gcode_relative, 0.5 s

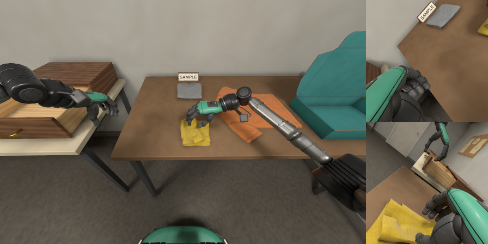R 538 -56 54, 0 40 -92, 1 92 40, 35, tips 15 22 124, 21 72 126, 4 72 125, -13 72 122, -27 74 110. L 484 273 138, 1 1 -100, -97 26 0, 52, tips 15 -14 124, 21 -81 125, 3 -81 125, -12 -81 121, -27 -83 109. Base. Head 0 36. Camera 163 0 452, 70 0 -72, 0 -100 0

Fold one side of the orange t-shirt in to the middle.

T1 G91 G1 X-0.5 Y2.4 Z8.0 A-11.7 B0.1 C-0.1 S34.6
T2 G91 G1 X0.0 Y0.0 Z0.0 A0.0 B0.0 C0.0 S52.5
